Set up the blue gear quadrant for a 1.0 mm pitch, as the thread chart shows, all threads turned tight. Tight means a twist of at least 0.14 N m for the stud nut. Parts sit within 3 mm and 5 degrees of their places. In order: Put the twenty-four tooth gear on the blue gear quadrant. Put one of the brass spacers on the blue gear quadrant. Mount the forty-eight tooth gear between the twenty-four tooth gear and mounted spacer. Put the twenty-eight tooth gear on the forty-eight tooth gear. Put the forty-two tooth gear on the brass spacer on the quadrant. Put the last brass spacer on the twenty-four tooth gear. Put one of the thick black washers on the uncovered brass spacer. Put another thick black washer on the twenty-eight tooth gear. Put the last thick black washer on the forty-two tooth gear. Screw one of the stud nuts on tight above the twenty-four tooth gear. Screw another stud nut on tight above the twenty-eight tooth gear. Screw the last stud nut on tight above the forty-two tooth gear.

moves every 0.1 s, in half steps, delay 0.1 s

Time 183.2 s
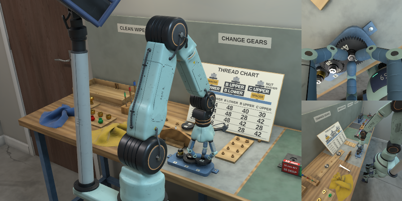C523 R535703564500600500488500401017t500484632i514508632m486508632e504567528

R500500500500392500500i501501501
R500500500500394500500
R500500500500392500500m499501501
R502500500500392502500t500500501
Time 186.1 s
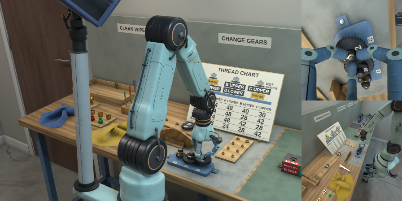C523 R535703564500600500400500492017t500484633i514509633m486508633e504567528

Rt500505500i496497500
Rt500505500i495498500m505497500
R500500498500508500500t500500499i498499500m505497500
R500502500500546500500t500501498i498499498m502499498
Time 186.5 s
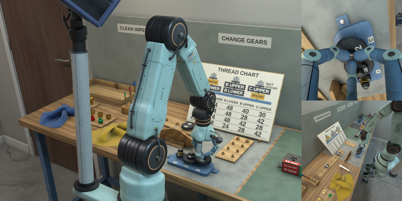C523 R535703564500600500400500494008t500488634i511506634m490506634e504567528

R500502500500586500500t500503497i495497496m505497495
R500502500500604500500
R500502500498606500500
R500502500498606500500
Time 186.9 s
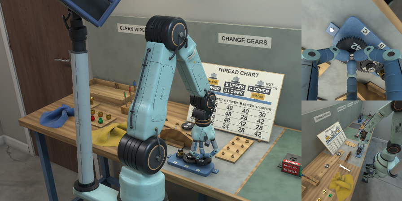C523 R535703564500600500421500561008t500488632i510506632m490506633e504567528

R502502500500604500500
R502500500500604500500
R502500500500606500500
R502502498500608500500
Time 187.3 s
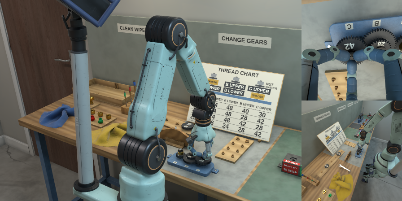C523 R536703564500600500489500599008t500488632i510506633m490506633e504567528

R500502498500606500500t500504498i494496496m506496496
R500502498500608500500
R500502498500606500500t500505497i493495494m507495494
R500502498500606500500
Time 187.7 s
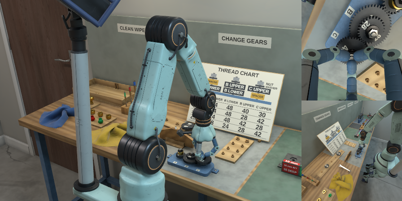C523 R536703564500600500564500577008t500488632i510506632m490506633e504567528

R500502498500606500500t500506496i492494493m509495493
R500502498500606500500
R500502498500606500500
R500500498498606500500
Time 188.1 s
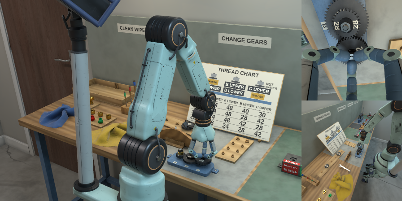C523 R536703564500600501600500507008t500488632i510506632m490506632e504567528

R500500498498606500500
R500502498500606500500
R500502498500606500500
R500500498500606500500
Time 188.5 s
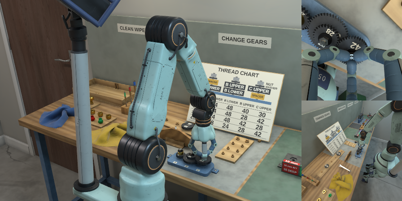C523 R536703564500600500574500433008t500488632i510506632m490505632e504567528

R500500498500606500500
R498502500500606498500
R498502500498608500500
R500500500500606500500
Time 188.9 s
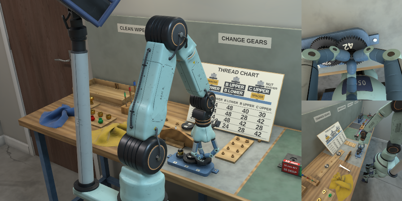C523 R535703564500600500502500400008t500488632i510506632m490505632e504567528

R500500500500598500500t500505497i494495495m507496495
R500500500500562500500t500502499i498498498m502499498
Rt500499500i501501500m499501500
Rt500496500i503502500m497502500
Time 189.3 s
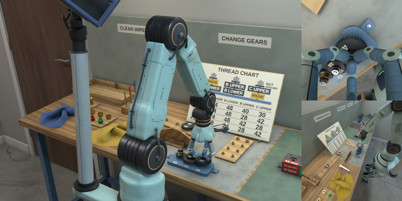C523 R535703564500600500457500410008t500488632i510506632m490505632e504567528

R500502498500494500500t500495500i504502500m496502500
R500500498500456500500i504502500m496502500
R500500500500416500500m497502500
R500500500500398500500
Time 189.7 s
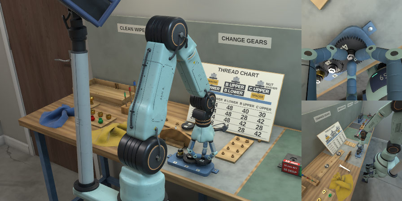C523 R535703564500600500488500401017t500483632i514508632m486508632e504567528

R500500500500394500500
R500500500500394500500
R502500500500394500500
R502500500500394500500
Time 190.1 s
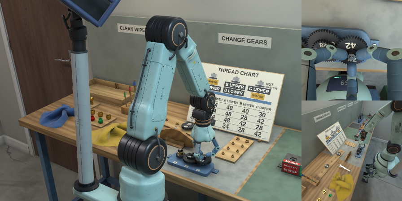C523 R535703564500600500564500423018t500483632i515508632m485509632e504567528

R500500500500394500500
R500500500500394500500
R502500500500396502500
R502500500500396502500
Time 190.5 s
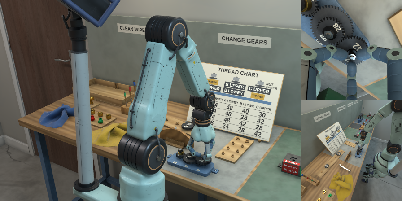C523 R536703564500600500600500492019t500483632i515508632m485509632e504567528

R500500500500394500500
R500500500500392500500
R500500500500394500500
R500500500500394500500
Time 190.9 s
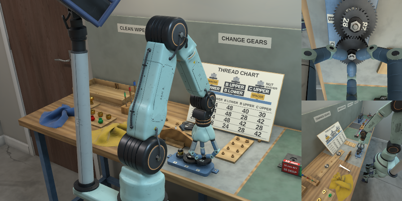C523 R536703564500600500575500566019t500483632i515508632m485509632e504567528

R500500502500392502500
R500500502500392502500
R500500500500394500500
R500498500500394500500
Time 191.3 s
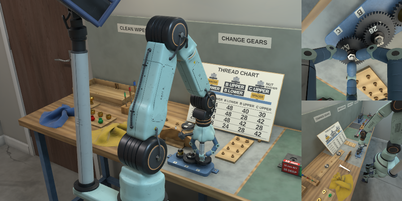C523 R536703564500600500503500600019t500483632i515508632m485509632e504567528

R498498500500396500500
R498500500500394500500
R500500500500394500500
R500500500500394500500
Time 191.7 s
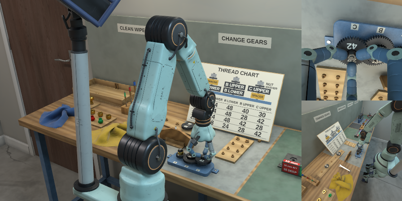C523 R535703564500600500431500573019t500483632i515508632m485509632e504567528

R500500500500392500500
R498500500500394502500
R498500500500400502500
R500500500500438500500
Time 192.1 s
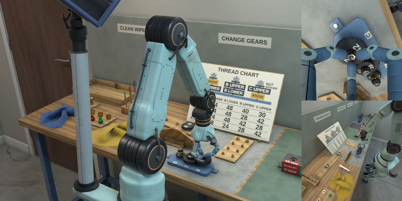C523 R535703564500600500400500502019t500483632i515508632m485509632e504567528

hold
hold
hold
R500500500500500500500t500505500i496498500m504498500
hold
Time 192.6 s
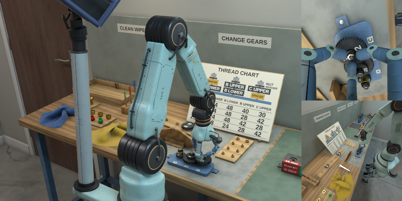C523 R535703564500600500400500492017t500484632i514508632m486508632e504567528

Rt500505500m504498500
R500500500500508500500t500504500i496498500m504498500
R500500500500546500500t500502500i496498500m504498500
R500500500500586500500t500499500m504497500
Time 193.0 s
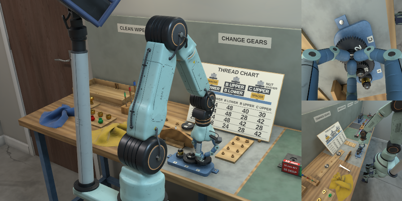C523 R535703564500600500400500508008t500488633i510506633m490506633e504567528

R500502500500602500500t500503498i496497497m505497497
R502502500500606500500t500511492i486492488m514492487
R502502500500608500500t500518486i478488478m522488477
R502502500500608500500t500519484i476486474m524487474
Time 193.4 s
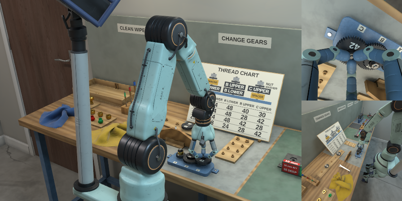C523 R535703564500600500435500576007t500488633i510506633m490505633e504567528

R502502500500608500500
R502502500500608500500m524486474
R502500500500606500500
R502500498500606500500
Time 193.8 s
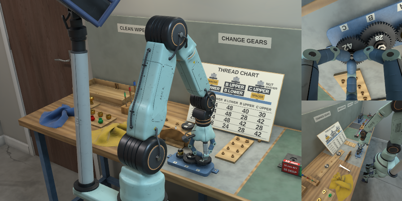C523 R535703564500600500512500599007t500488632i510506633m490506633e504567528

R502502498500606500500
R502502498500608500500
R502500498500608500500
R502500498500606500500
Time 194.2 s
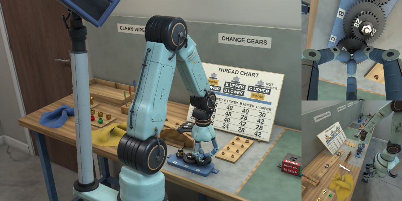C523 R536703564500600500579500561007t500488633i510506633m490506633e504567528

R502502498500608500500
R500502498500608500500
R500500498500610500500
R500500498500602500500
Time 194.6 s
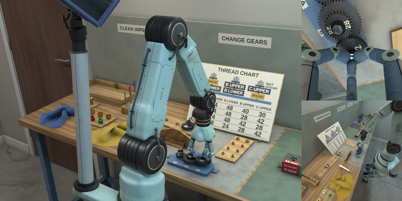C523 R536703564500600501599500484007t500488633i510506633m490506633e504567528

R500500498500582500500
R500500498500556500500
R500502498500530500500
hold
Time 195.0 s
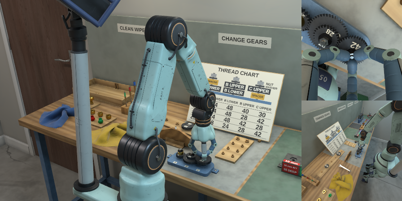C523 R535703564500600501582500443008t500488633i512505633m491507633e504567528

hold
R502502498498522500500
R502502498498540500500
R502500498500546500500
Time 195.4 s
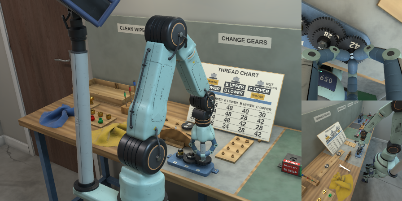C523 R535703564500600500573500432009t500487633i513504633m491507633e504567528

R502500498500546500500t500520483i473489474m522484475
R500502500500548500500
R500500500500548500500
R500500498500546502500i471491474m521481475
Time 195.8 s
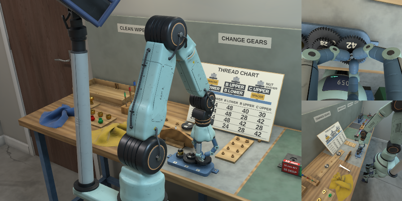C523 R535703564500600500545500411010t500487633i514502633m492509633e504567528

R500500498500546500500
R500500498500546500500i470493473m520479474
R500500498500546500500
R500500500500546500500i471494474m519479475
